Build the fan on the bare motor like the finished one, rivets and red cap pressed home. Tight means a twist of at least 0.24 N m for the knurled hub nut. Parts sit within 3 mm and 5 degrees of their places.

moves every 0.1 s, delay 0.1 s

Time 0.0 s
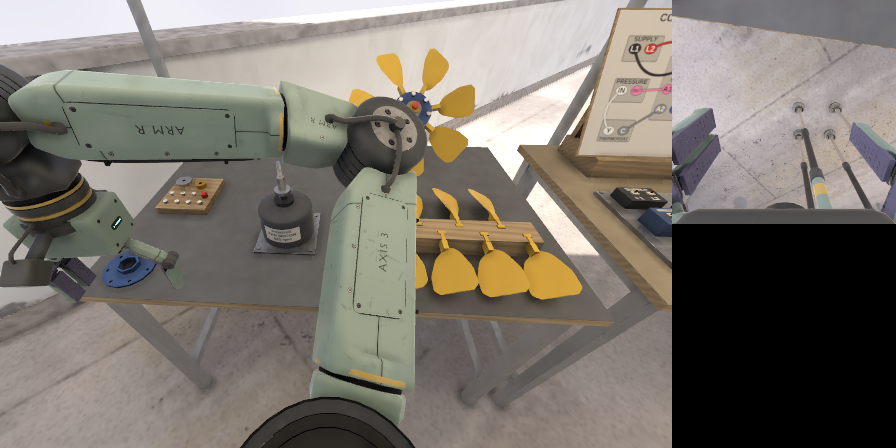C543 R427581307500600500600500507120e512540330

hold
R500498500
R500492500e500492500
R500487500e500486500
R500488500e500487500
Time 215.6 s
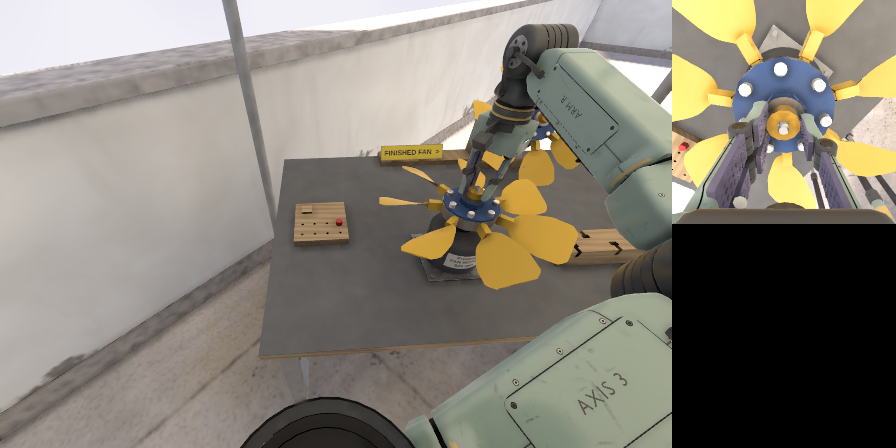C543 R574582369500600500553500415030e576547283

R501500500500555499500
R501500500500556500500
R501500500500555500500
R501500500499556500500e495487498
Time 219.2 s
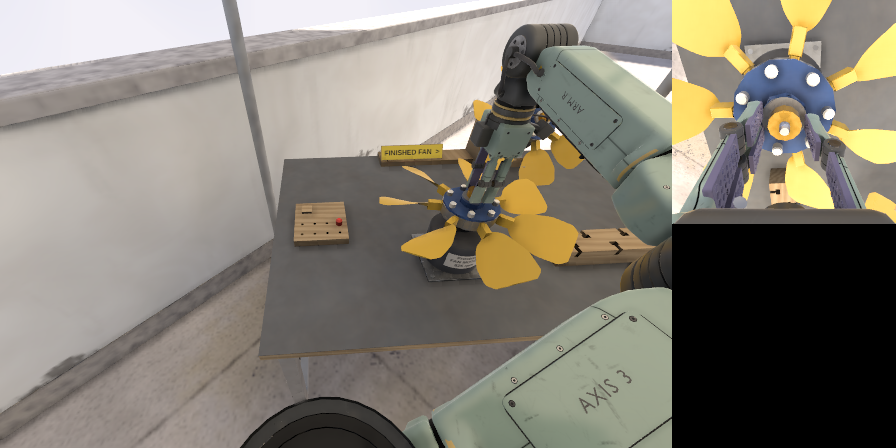C543 R574582369500600500489500599041e575544282

R500500500500445500500
R500500500500444500500
R500501500500444501500
R500500500500446501500
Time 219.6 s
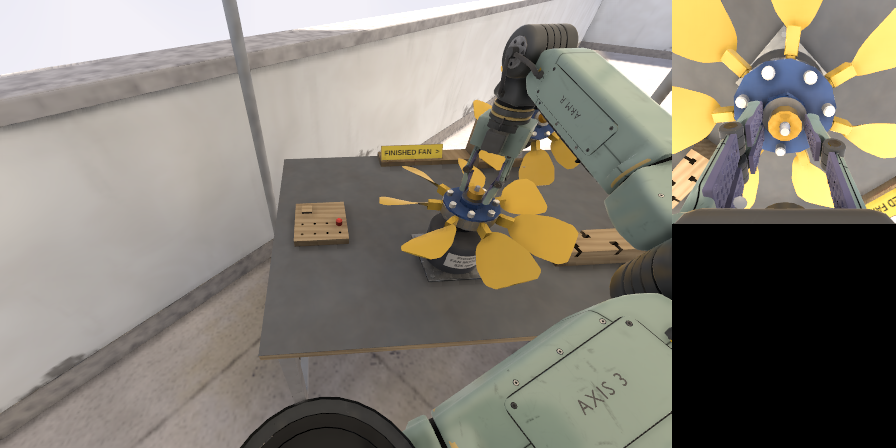C543 R574583369500600500420500560041e576547283

R500500500500445500500e500499500
R500500500500444500500
R500500500500444500500
R500501500500445500500
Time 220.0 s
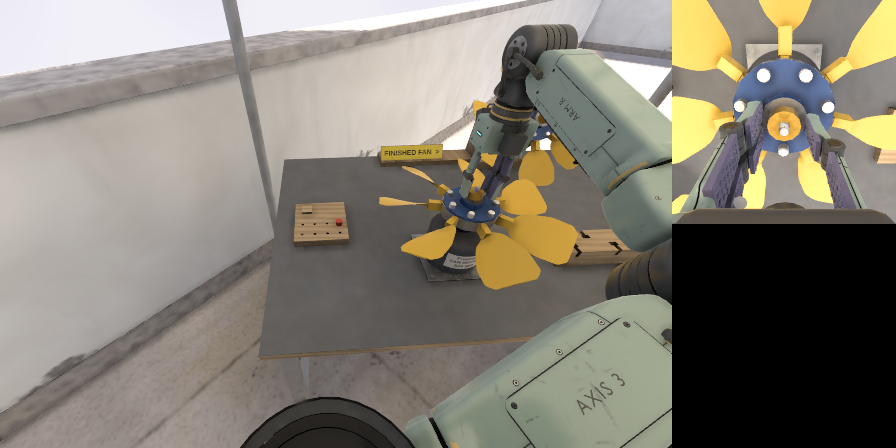C543 R574583369500600500402500483041e576549283

R500500500501445500500e500496498
R500500500500444500500
R500499500500444500500
R500500500500445501500
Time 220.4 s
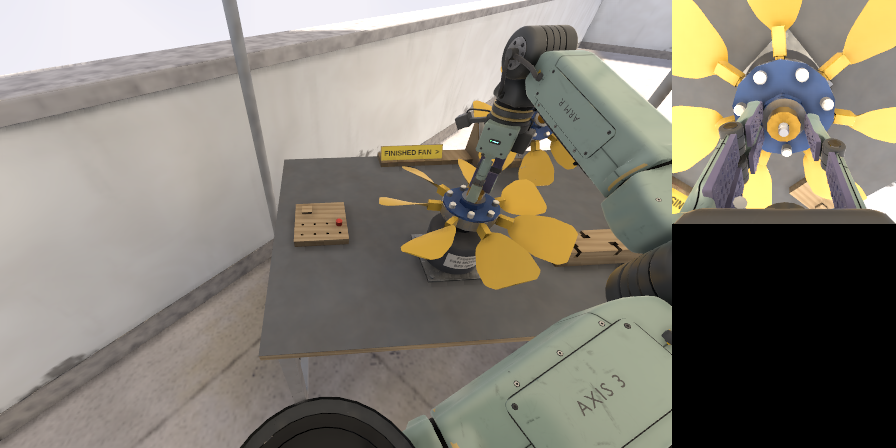C543 R574583369500600500445500416041e576549283

R500500500500445501500e499497499
R500500500500443500500e498492498
R500500500500444500500
R500500500500444500500
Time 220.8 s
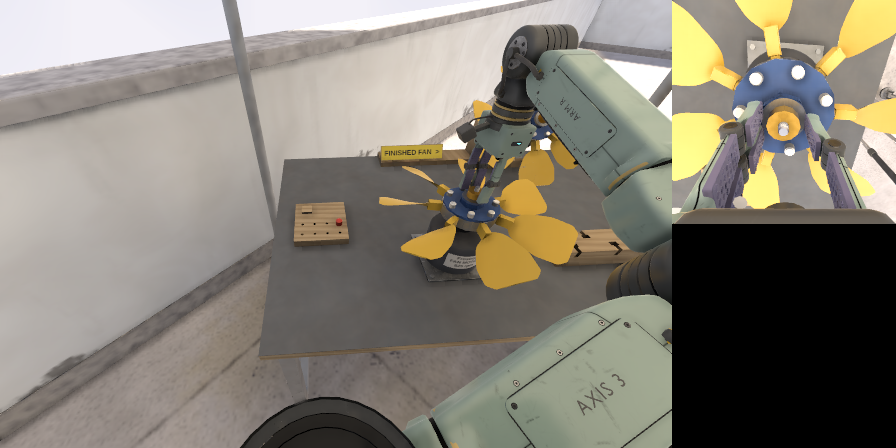C543 R574583369500600500523500403041e576549283

R500501500500445500500e500500499
R500500500501445500500e499494498
R500499500500445500500
R500500500500450500479
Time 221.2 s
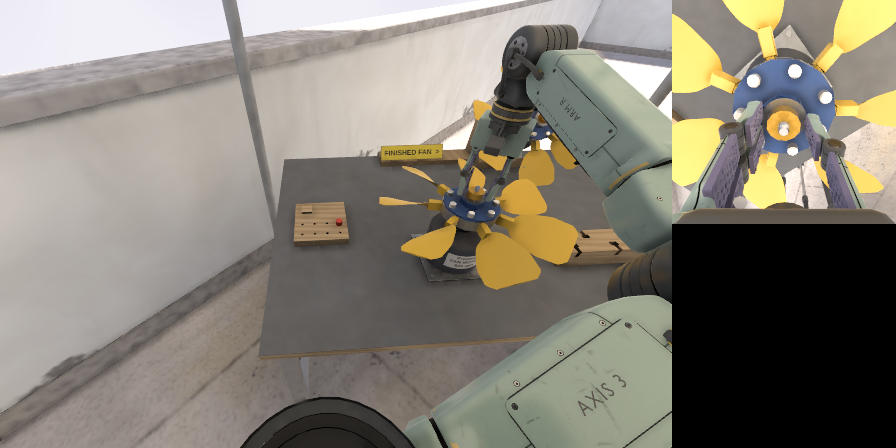C543 R574583369500600500586500450041e576548283

R500501500500470500500
R500500500500496500500
R500499500500524500500
R500500500500545500500
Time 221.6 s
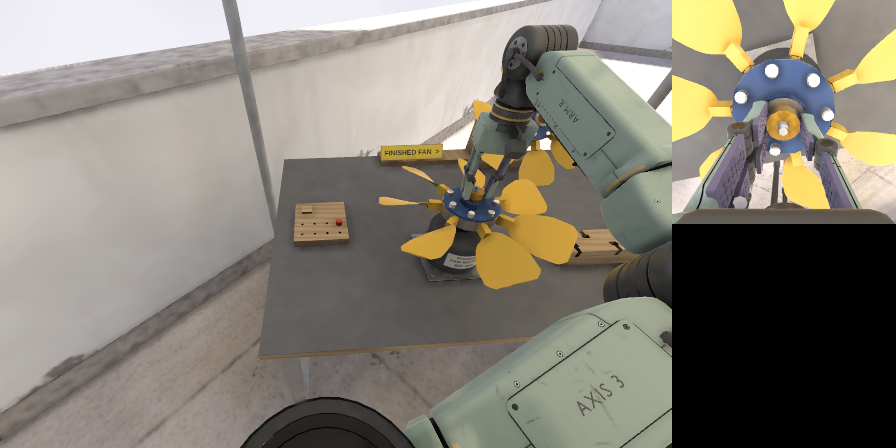C543 R574583369500600500597500478031e576550283

R500500500500555500500
R500500500500557500500
R500500500500556500500
R500500500500556500500
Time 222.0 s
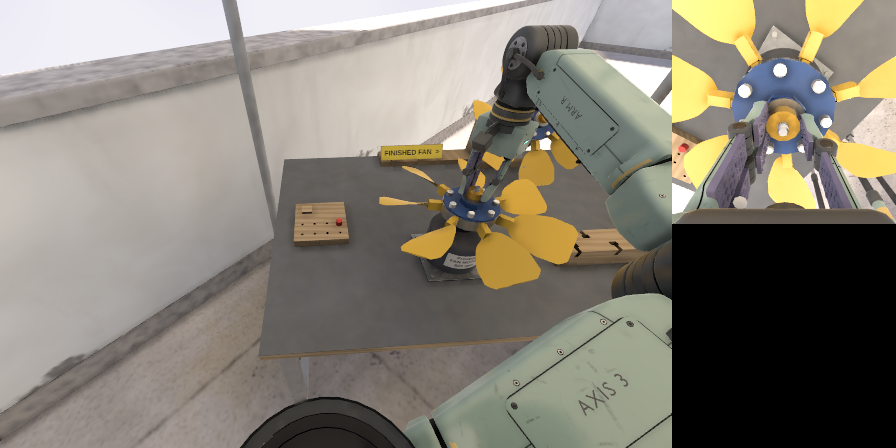C543 R574583369500600500554500416030e576547282

R500500500500557500500
R500500500500556500500
R500500500499556500500e495487498
R500500500499556500500
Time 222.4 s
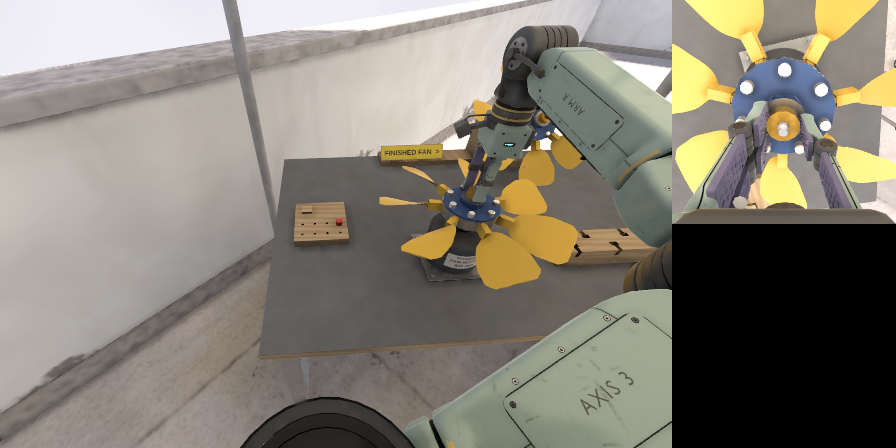C543 R574583369500600500476500403030e575544281

R501500500499556500500
R501500500499555500500
R501500500499556500500e499498501
R501500500499556500500
